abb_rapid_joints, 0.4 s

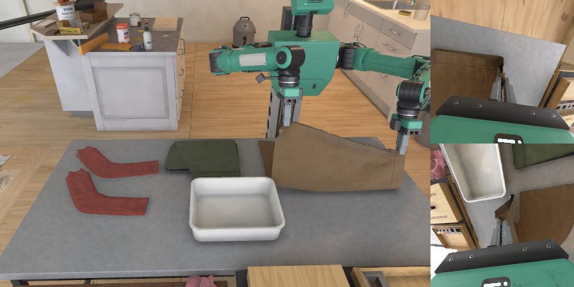R joints 105 28 -83 64 -92 96 -54, 768 -218 279, 26 1 -97, -97 1 -26, 2. L joints 100 30 -92 72 87 -85 -48, 765 206 162, 25 1 -97, 97 -1 25, 8. Torso joints 508. Base. Camera 1708 -474 815, -83 2 -55, 2 100 1
T_ROB_R: MoveAbsJ [105.4,27.9,-83.4,64.0,-92.4,95.6,-53.6], vmax, fine, tool0;
T_ROB_R: g_MoveTo 2.5;
T_ROB_L: MoveAbsJ [99.7,30.3,-91.6,72.0,86.6,-85.1,-48.5], vmax, fine, tool0;
T_ROB_L: g_MoveTo 7.8;
Set_torso [508.2];
Set_base [0.0,0.0,0.0];

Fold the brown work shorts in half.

T_ROB_R: g_MoveTo 2.8;
T_ROB_L: MoveAbsJ [99.7,30.3,-91.6,72.0,86.6,-85.2,-48.5], vmax, fine, tool0;
T_ROB_L: g_MoveTo 5.5;
Set_base [-0.1,0.1,0.0];
